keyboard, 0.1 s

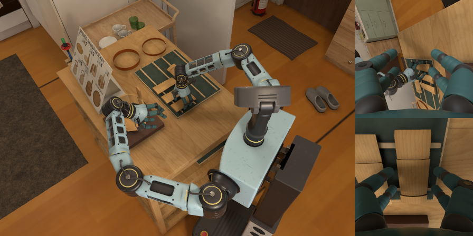R -30 1284 996, 0 100 -1, 62 -1 -79, 64, tips 19 -40 131, 19 40 131, -19 40 131, -19 -40 131. L -134 1054 729, 71 67 22, -65 74 -19, 54, tips 19 35 131, 19 -35 131, -19 -35 131, -19 35 131. Base. Camera 1328, -4 82 57, 100 5 0

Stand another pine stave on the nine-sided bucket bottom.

-
